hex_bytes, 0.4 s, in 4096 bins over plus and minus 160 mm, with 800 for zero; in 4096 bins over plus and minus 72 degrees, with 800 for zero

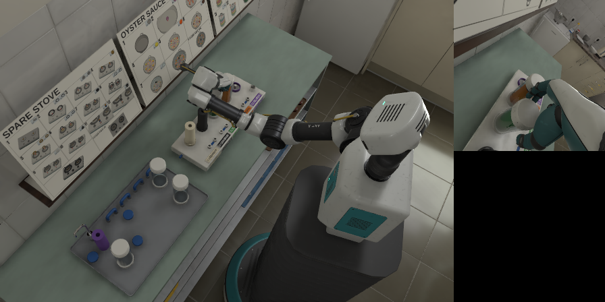R 51 1300 1038, 0 100 0, 54 0 84, 68, tips 11 6 124, 25 88 126, 6 88 126, -10 42 58, -22 41 52. Base. Camera 1485, 6 86 51, 100 -8 0

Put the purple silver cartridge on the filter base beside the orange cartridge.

8087D673B8027FF7D64D88108007FD8087DC8018007E07F48027EC82080C7FD82F800800800
